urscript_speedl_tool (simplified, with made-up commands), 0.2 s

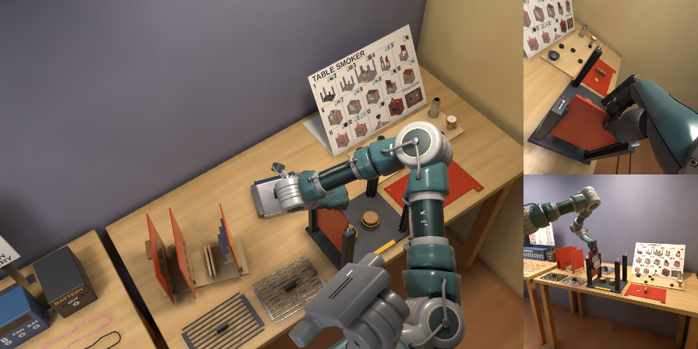R 83 1221 776, 11 99 8, 85 -14 50, 0, tips 14 40 124, 24 52 126, 6 53 125, -10 41 58, -21 38 54. Base. Camera 1477, -7 81 59, 100 9 0

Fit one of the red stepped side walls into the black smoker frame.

speedl(in_tool([-0.004, -0.019, 0.123, 0.00, 0.00, 0.00]), a=5)
rq_move(255)
set_thumb([0.000, 0.000, 0.000])
set_index([0.000, 0.000, 0.000])
set_middle([0.000, 0.000, 0.000])
set_ring([0.000, 0.000, 0.000])
set_little([0.000, 0.000, 0.000])
set_base([0.000, 0.000, 0.00])
